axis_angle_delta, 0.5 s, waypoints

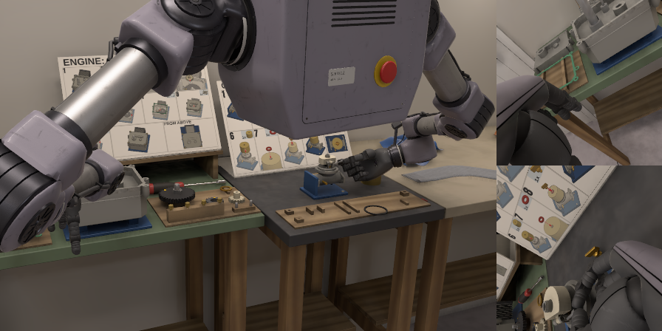R 425 -460 84, 15 99 3, 79 -10 -61, 0, tips 16 38 108, 21 53 110, 5 44 66, -12 41 59, -27 39 54. L 291 342 117, 0 0 -100, -100 0 0, 96, tips 15 12 123, 26 -105 124, 5 -106 125, -16 -106 122, -40 -102 103. Base. Camera -708 611 597, 79 -53 -32, -55 -83 2

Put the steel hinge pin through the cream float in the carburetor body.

right position: 0.0 0.1 0.1; rotation: -0.07 -0.60 -0.80 8.7; thumb: 0.1 0.3 -0.1; index: 0.0 -0.3 -0.2; middle: 0.0 0.0 0.0; ring: 0.0 0.0 0.0; little: 0.0 0.0 0.0
left position: 0.0 0.0 0.0
base: 0.0 0.0 0.0
